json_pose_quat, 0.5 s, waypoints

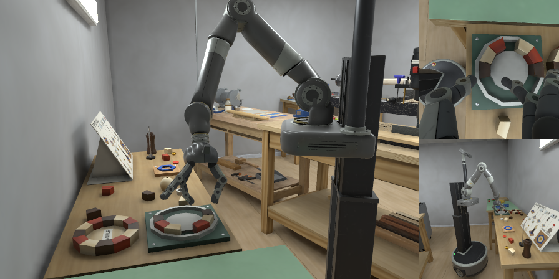R 401 291 960, -13 42 -90, 92 39 5, 53, tips 0 -39 176, 30 119 162, 0 37 178, -30 123 159. Base. Camera 156 1220 1366, 22 -95 -22, -97 -22 -2
{"arm": {"position": [0.401, 0.291, 0.960], "rotation": [0.173, -0.535, -0.814, -0.145], "gripper": 0.053, "thumb": [0.000, -0.039, 0.176], "index": [0.030, 0.119, 0.162], "middle": [0.000, 0.037, 0.178], "ring": [-0.030, 0.123, 0.159]}, "base": [0.000, 0.000, 0.000]}

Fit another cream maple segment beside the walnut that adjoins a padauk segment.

{"arm": {"position": [0.490, 0.193, 0.955], "rotation": [0.111, -0.646, -0.740, -0.152], "gripper": 0.054, "thumb": [0.000, -0.040, 0.176], "index": [0.030, 0.126, 0.156], "middle": [0.000, 0.038, 0.178], "ring": [-0.030, 0.126, 0.156]}}
